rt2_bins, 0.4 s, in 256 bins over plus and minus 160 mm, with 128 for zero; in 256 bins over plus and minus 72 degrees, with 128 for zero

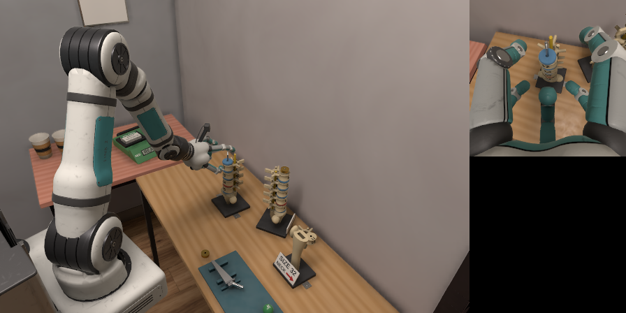R 597 206 268, 79 4 -61, -49 -55 -68, 64, tips 0 -60 152, 74 -24 149, 23 32 146, 12 -17 93, -37 -12 146. Base. Camera -75 -541 963, 60 57 -56, 70 -72 1

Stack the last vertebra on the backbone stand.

0 128 128 128 128 128 128 175 128 139 124 110 134 128 128 128 128 128 128 128 128 128 128 128 128 128
